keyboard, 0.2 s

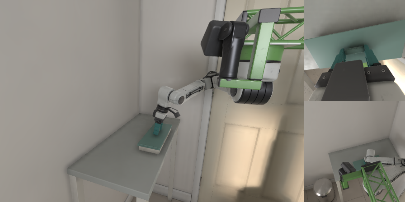R 47 379 791, -17 98 5, 32 0 95, 60. Camera 434, 1 25 97, 100 -4 0

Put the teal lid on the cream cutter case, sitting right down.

> z15
